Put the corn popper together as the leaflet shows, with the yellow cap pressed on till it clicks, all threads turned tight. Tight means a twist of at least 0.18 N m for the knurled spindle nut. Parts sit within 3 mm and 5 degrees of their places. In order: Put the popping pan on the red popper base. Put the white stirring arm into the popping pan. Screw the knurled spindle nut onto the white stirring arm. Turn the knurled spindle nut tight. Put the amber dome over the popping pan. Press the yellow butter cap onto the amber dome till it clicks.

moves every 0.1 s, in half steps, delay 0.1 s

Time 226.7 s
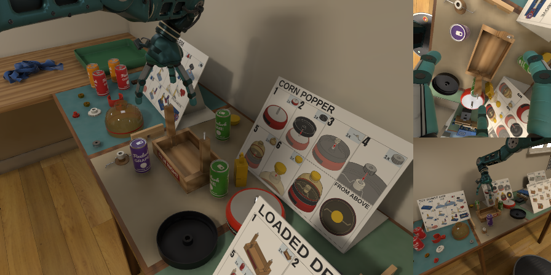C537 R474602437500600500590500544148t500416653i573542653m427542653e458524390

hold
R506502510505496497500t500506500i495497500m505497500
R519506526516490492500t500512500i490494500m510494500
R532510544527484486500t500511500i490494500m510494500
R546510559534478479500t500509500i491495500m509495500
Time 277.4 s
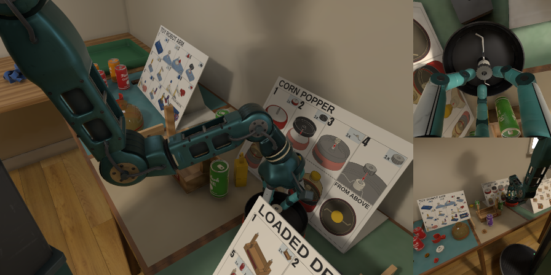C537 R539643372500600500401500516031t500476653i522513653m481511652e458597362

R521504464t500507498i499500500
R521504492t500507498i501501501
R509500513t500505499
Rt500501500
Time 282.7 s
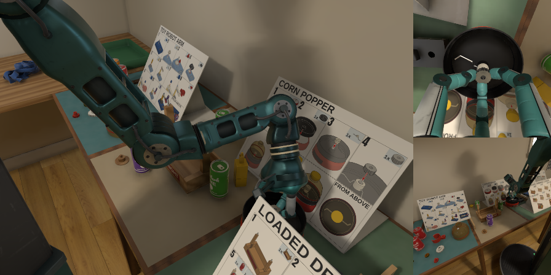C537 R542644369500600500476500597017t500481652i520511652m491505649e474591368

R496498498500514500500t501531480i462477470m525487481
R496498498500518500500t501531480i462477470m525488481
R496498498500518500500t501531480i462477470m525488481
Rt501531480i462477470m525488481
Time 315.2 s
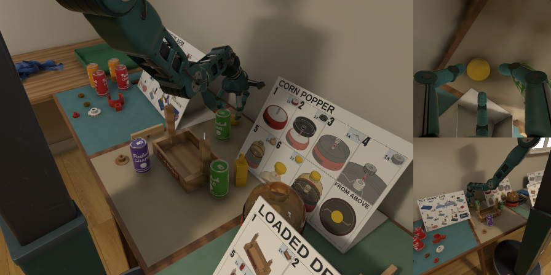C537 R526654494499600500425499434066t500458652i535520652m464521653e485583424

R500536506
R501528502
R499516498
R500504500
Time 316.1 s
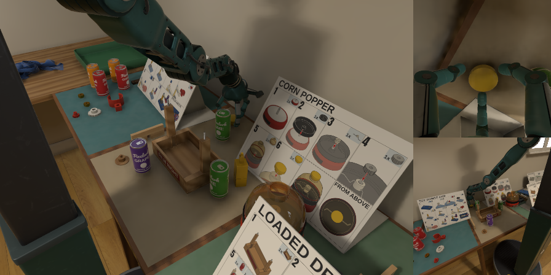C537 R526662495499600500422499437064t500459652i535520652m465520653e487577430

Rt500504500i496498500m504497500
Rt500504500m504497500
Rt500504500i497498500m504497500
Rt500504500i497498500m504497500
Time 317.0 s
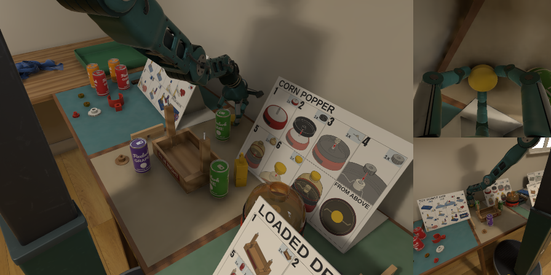C537 R526662495499600500422499437046t500469652i528516652m473516652e487577430

hold
Rt500529485
hold
Rm537479476
hold
R500486500
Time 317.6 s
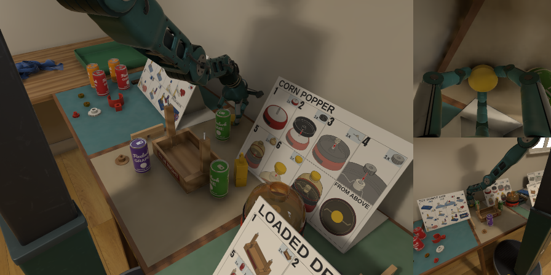C537 R526662495499600500422499437044t500471651i528516652m474515652e487577430

R500462500
R499436492502502499500
R498418480501506497500
R496406463501510497500
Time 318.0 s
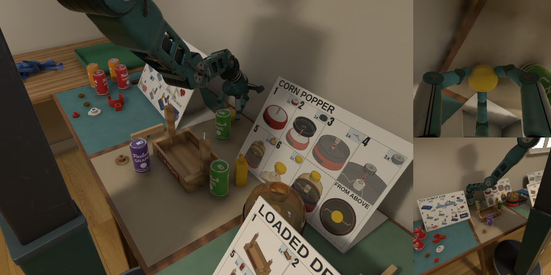C537 R526655495500600500422500438044t500471651i528516652m474515652e485581426

R495400451502514499500
R495402439502516499500
R496406430502518499500
R499414420500520500500
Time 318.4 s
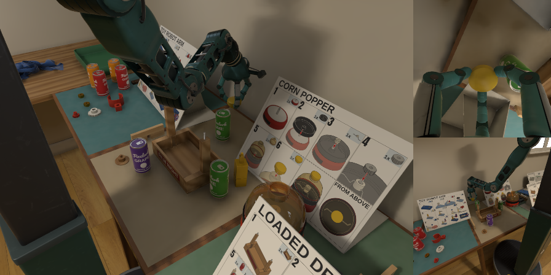C537 R525635486501600503417503445044t500471651i528516652m474515652e481590416

R502424411500522500500
R506438401498524501500t500528486i462479475m538480476
R509458392497526503500i462479475m538480476
R513478386495526504500i462479475m538480476
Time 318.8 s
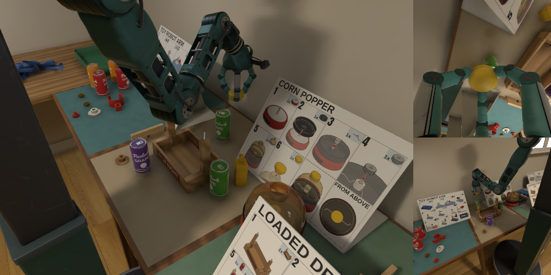C537 R525619468503600504409504458044t500471651i528516652m474515652e480595408

R517496383495526504500i462479475m538480476
R518506382495526504500i462479475m538480476
R520512382495526504500i462479475m538480476
R523514383495526504500i462479475m538480476
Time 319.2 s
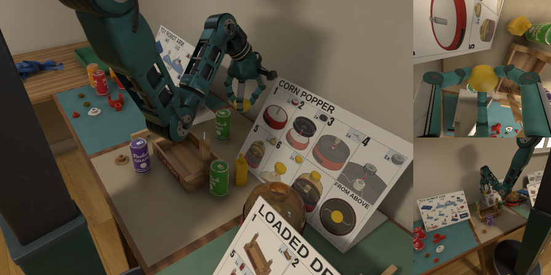C537 R528617445501600502403501475044t500471651i528516652m474515652e478599397

R523510383495528504500i462479475m538480476
R522500386496528501500i462479475m538480476
R520490386498530501500i462479475m538480476
R520480386497530499500i462479475m538480476
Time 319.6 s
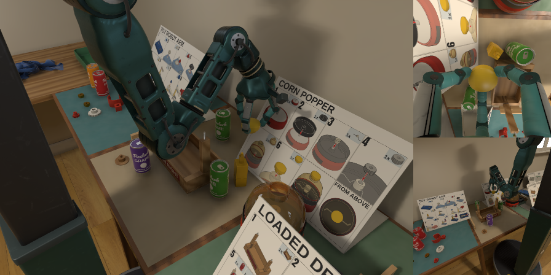C537 R532619421498600500400498494044t500471651i528516652m474515652e476602386

R520472386497532499500i462479475m538480476
R518470389499532498500i462479475m538480476
R517472391499532498500i462479475m538481476
R517480398497530499500i461480475m538481476
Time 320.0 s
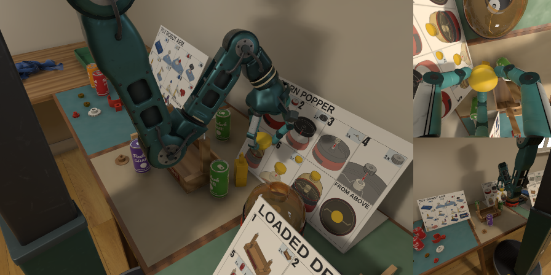C537 R535614397499600501401499516044t500471651i528516652m474515652e476602380

R518488408497528499500i461480475m538481476
R516498419498526501500i461480475m538481476
R514506432498522501500i461480475m538481476
R513512443498516501500i461480475m538481476
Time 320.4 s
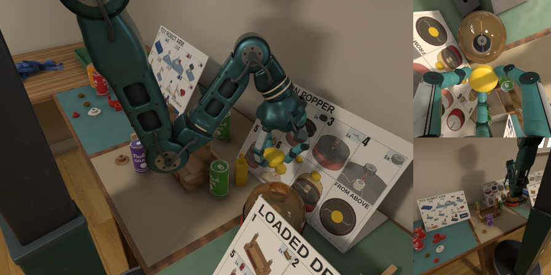C537 R538611378500600501407499536044t500471651i528516652m474515652e479602376

R511514456497512499500i461480475m538481476
R507510470498510501500i461480475m538481476
R502504487i461480475m538481476
Ri461480475m538481476
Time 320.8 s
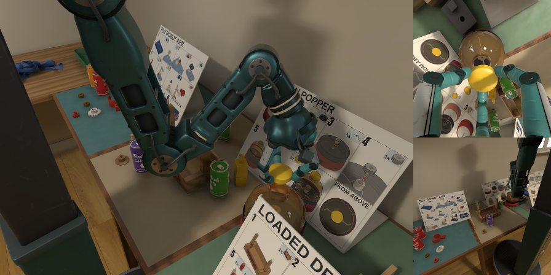C537 R540613369499600501410499545044t500471651i528516652m474515652e478602374

Ri461480475m539481476
Ri461480475m539481476
R502506499i461480474m539481476
R503520497i461480474m539481476
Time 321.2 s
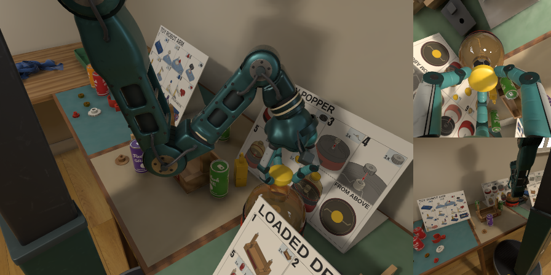C537 R540613368499600500411499545044t500471651i528516652m474515652e479602374

R501528497i461480474m539481476
R499528498i461480475m539481476
R500522500i461480475m539482476
R500518500i461480475m539482476
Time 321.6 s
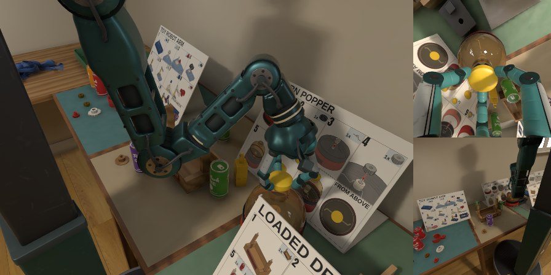C537 R541618368499600500411499545044t500471651i528516652m474515652e475603374

R500516500i461480475m539482476
R500516500i461480475m539482476
R500514500i461480474m539482476
Ri461480474m539482476
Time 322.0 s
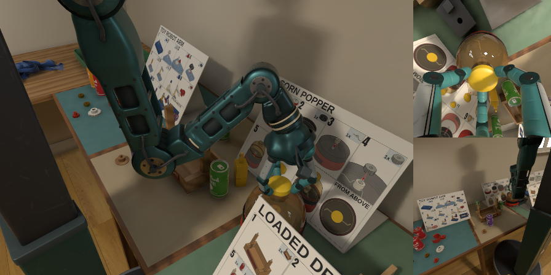C537 R541622368499600500411499545044t500471651i528516652m474515652e473603374

Ri461480474m539482476
Ri461480475m539482476
Ri461481475m539482476
R500504500i461481474m539482476
R500508500i461481474m539482476
R500512500i461481474m539482476
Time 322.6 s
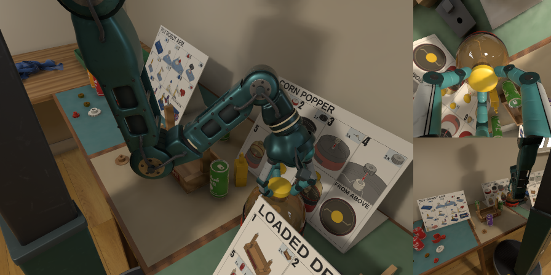C537 R541623368499600500411499545044t500471651i527516651m474515652e472603374

R500516500500500500500i461481475m539482476
R500518500i461481475m539482476
R500520500i461481476m539482477
R500522500t500529486i463479477m537478476
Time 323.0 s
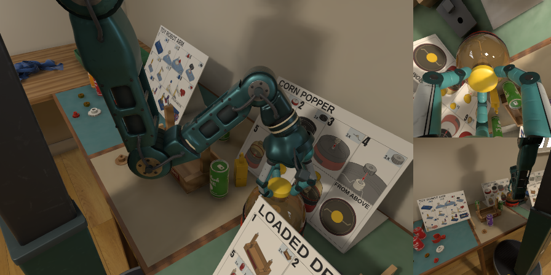C537 R541623368501600500411500545044t500471651i527516651m474515651e471603374

R500522500
R500518500
R500512500
R500506500
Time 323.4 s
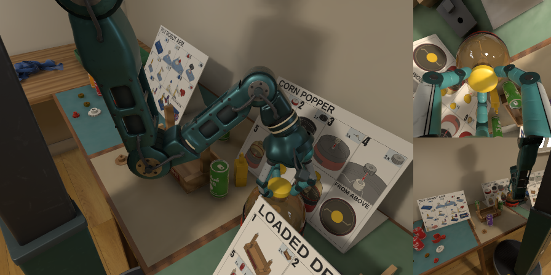C537 R541623368501600500411500545044t500471651i527516651m474515651e471603374

R500500500
R500498500
hold
hold
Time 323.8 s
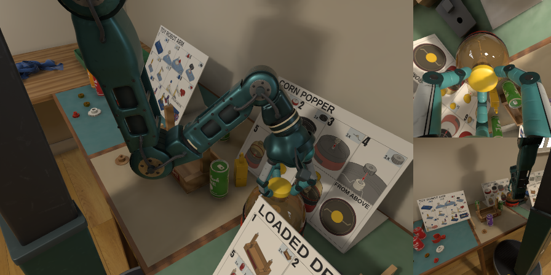C537 R541623368499600500411499545044t500471651i528516651m474515651e472604374

Rt500517493i478487490m522487489
Rt500502500i497499500m502499500
Rt500499500i501500500m499500500
Rt500499500m499500500
Rt500499500i501500500m499500500
Rt500498500i501501500m499501500
Rt500494500i504502500m495503500
Rt500493500i505503500m494503500
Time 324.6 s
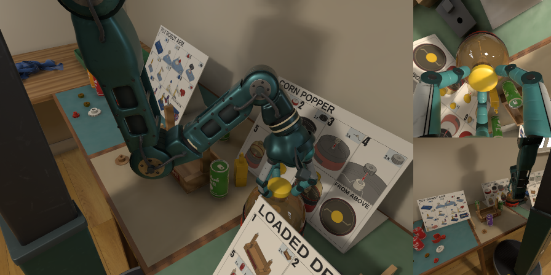C537 R541623368499600500411499545051t500467652i531518652m471517652e472603374

Rt500496500i503502500
Rm498501500
R500488500
R500466500t500499500
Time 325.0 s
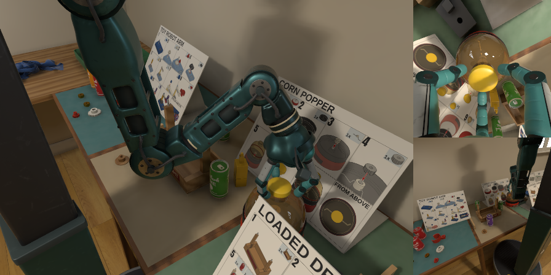C537 R541623368499600500411499545062t500461652i534520652m466520652e472603374

R508446499t500497500i502501500m498501500
R523438499
R535442497
R545454496
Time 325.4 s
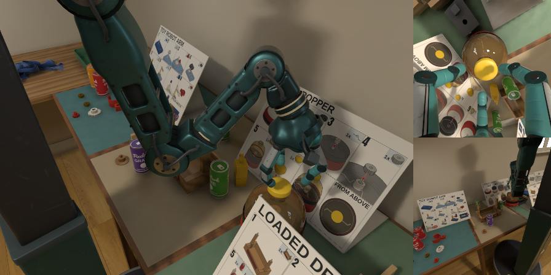C537 R543612367500600500411500545065t500459652i536521652m465520652e480602374

R547468497
R541478497
R529486499
hold
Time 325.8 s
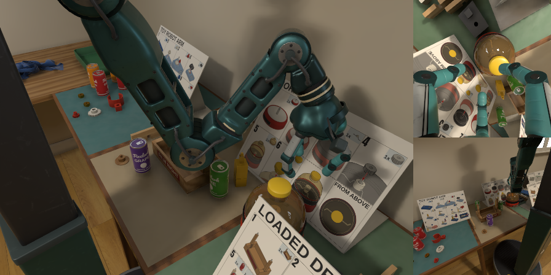C537 R552606367499600500411499545066t500458652i536521652m464521652e493598374

hold
hold
hold
hold
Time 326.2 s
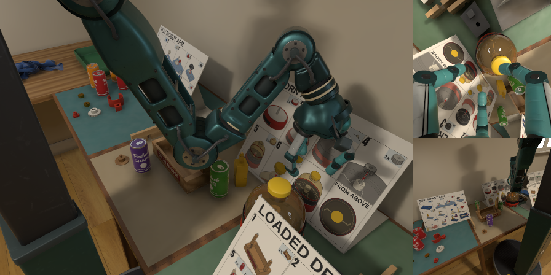C537 R553605367499600500411499545066t500458652i536521652m464521652e495597374

hold
hold
hold
hold
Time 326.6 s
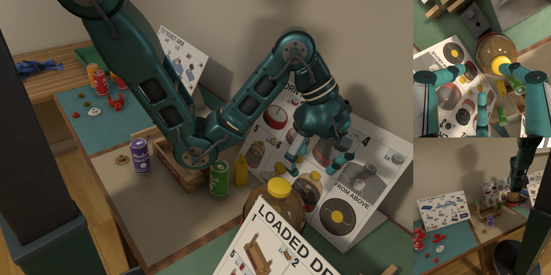C537 R553605367499600500411499545066t500458652i536521652m464521652e495597374

done
